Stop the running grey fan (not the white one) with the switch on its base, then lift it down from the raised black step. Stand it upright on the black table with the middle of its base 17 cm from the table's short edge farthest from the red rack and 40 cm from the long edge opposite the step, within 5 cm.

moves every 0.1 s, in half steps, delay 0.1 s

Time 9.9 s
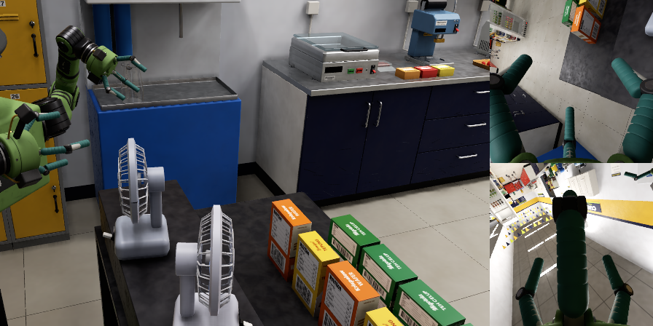C527 R418613480562507578422520560102e350661401 L429621594584550477456537418102e358648643

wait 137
R498522514488494498460
R496544528476490495460
R494560540466484494460
R493564542463484493460
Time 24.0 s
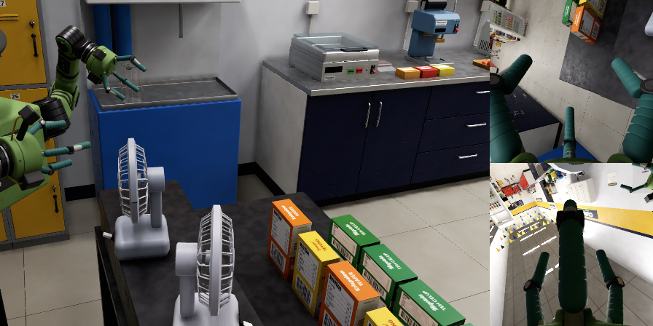C527 R417617483559513580420526555070e351661401 L429621594584550477456537418102e358648643

R494562540460482494460
R493560536460482494460
R494556534460482494476
R494554532460482494500
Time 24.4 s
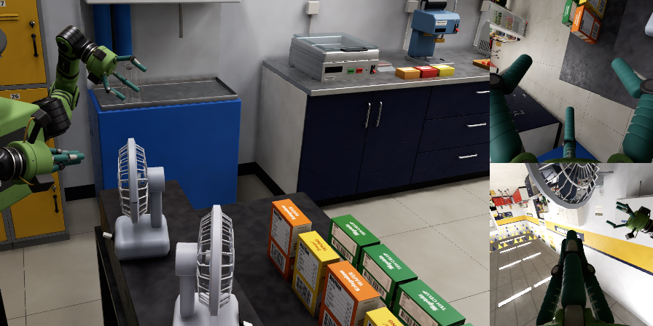C527 R416628490551530581417541538002e356660403 L429621594584550477456537418102e358648643

R494554534461482492500
R494552532461482492500
R494552532460482494500
R493550529460482494500
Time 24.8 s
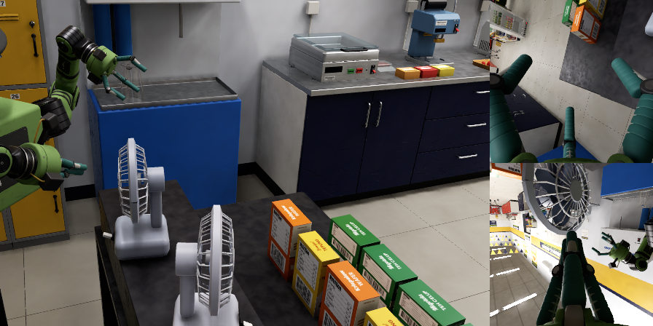C527 R415638495544547577416552517002e363658405 L429621594584550477456537418102e358648643

R496552528460484494500
R496550528461484492500
R495550530461482492500
R495550530461482492500
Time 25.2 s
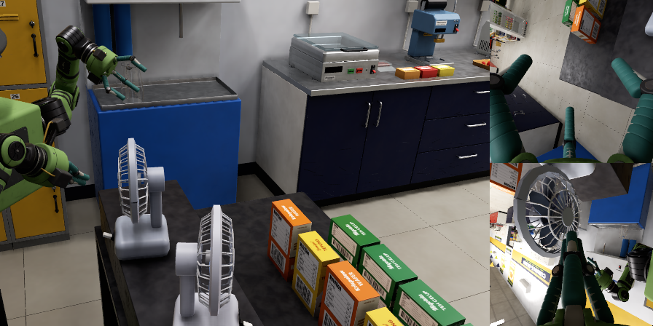C527 R414647501539563567418557495002e372654409 L429621594584550477456537418102e358648643

R495550530462482494500
R496550528462482494500
R496550528460482494500
R495552530461484492500
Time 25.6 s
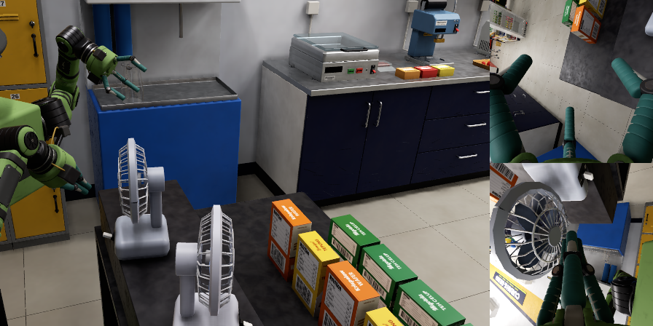C527 R413656506535576555422556471002e381649415 L429621594584550478456537418102e358648643

R494554532461484492500
R494556534461482492500
R494556534460482494500
R496558534462482494500
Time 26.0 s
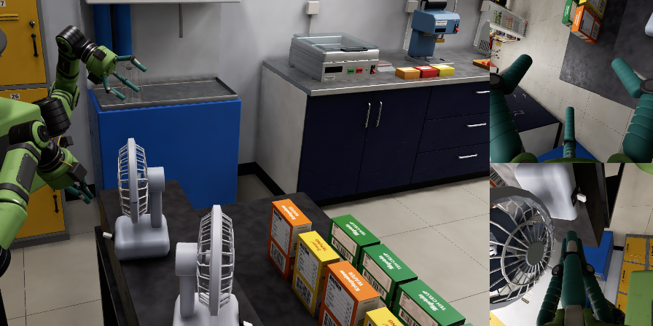C527 R412666512534586538429550450002e391645424 L429621594584550478456537418102e358648643

R496558534464484493500
R494554532468486494500
R495536522480492496500
hold
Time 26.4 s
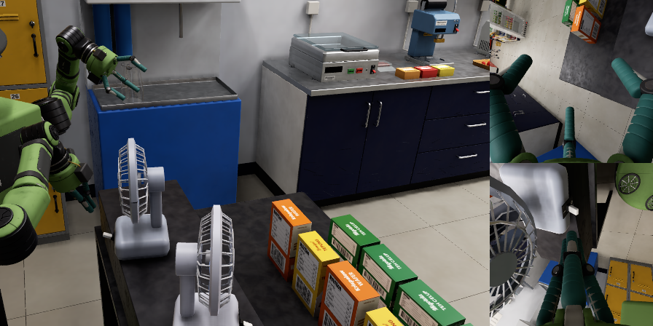C527 R411676518534591522436540434002e399642437 L429621594584550478456537418102e358648643

R500502500498498499500
R499500497
hold
hold
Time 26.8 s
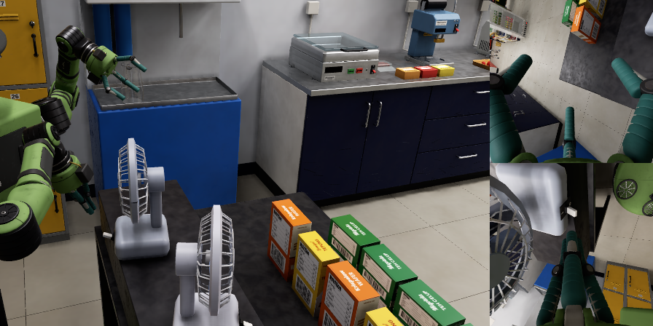C527 R411677518534592520437538432002e400641439 L429621594584550477456537418102e358648643

hold
hold
R500500500
hold
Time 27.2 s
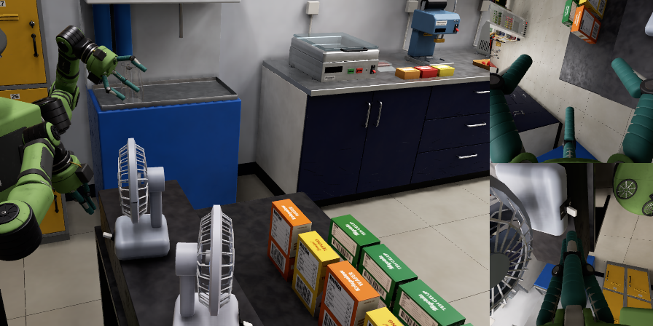C527 R411678518534592520437538432002e400641439 L429621594584550477456537418102e358648643

hold
hold
hold
hold
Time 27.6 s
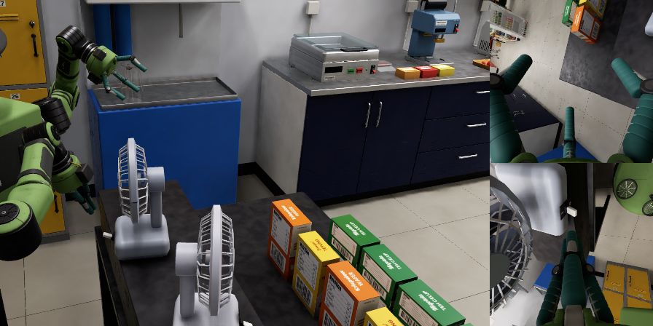C527 R411678518534592520437538432002e400641439 L429621594584550477456537418102e358648643

hold
hold
hold
hold
